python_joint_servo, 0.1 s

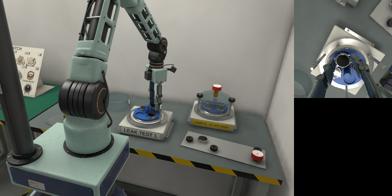R joints -3 27 -17 111 12 43 25, 478 -90 963, 1 0 -100, -72 -70 -1, 48. Torso joints 394. Base. Camera -475 -323 1437, 87 25 -41, 29 -96 3
arm.servo_j([-0.049, 0.477, -0.302, 1.932, 0.204, 0.752, 0.429])
arm.gripper.move(0.048)
torso.move(0.394)
base.move(0.000, 0.000, 0.000)

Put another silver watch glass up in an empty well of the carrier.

arm.servo_j([-0.045, 0.487, -0.299, 1.937, 0.208, 0.738, 0.425])
arm.gripper.move(0.040)
